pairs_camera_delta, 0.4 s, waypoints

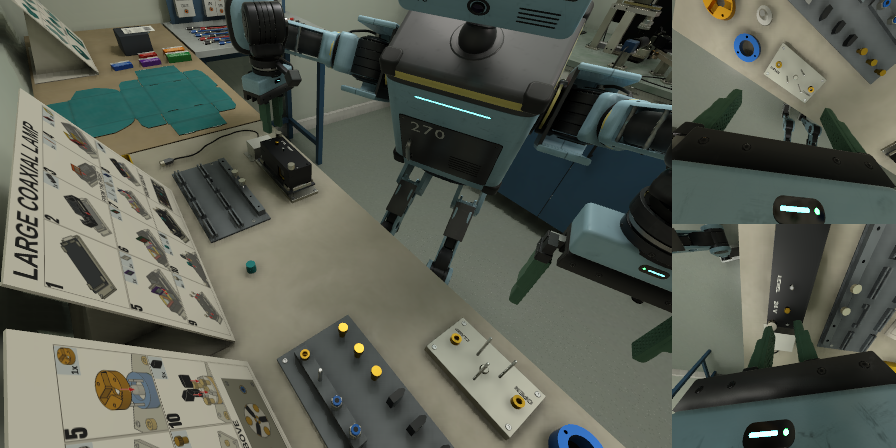R -148 -234 768, -5 70 71, -53 58 -62, 27. L 257 100 347, -5 71 70, -85 -40 34, 110. Base. Camera 1349, 6 -71 -70

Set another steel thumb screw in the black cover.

R: position x=-21 y=+34 z=-22 rotation rx=+2.6 ry=-32.2 rz=-31.8 | L: position x=+0 y=+1 z=+0 rotation rx=+0.2 ry=-0.2 rz=+0.2 | base forward=+0 left=+0 turn_left=+0.0
